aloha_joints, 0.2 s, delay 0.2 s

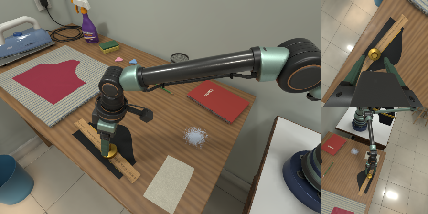R joints -28 61 45 59 0, 554 299 868, 21 11 -97, 47 -88 0, 58. Camera 287 435 1304, 38 -56 -73, -82 -58 2
[-0.494, 1.070, 0.794, 1.035, 0.002, 0.73]

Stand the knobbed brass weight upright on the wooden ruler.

[-0.494, 0.770, 1.081, 1.089, 0.002, 1.00]
